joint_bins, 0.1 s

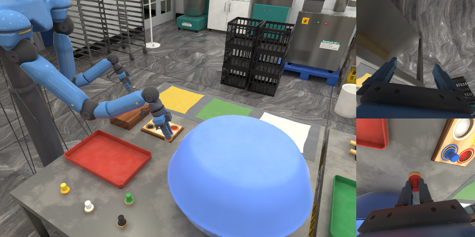R joints 7 36 81 0 -97 0, 696 -296 112, 34 -5 -94, 13 99 0, 20. L joints 24 -14 133 5 -98 -12, 387 331 34, 37 7 -93, -17 98 0, 94. Torso joints 675. Base. Camera 748 -1204 846, -1 82 -58, 100 1 1

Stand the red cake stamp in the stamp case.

121 129 127 128 129 128 1 128 128 128 128 128 128 255 128 128 128 128
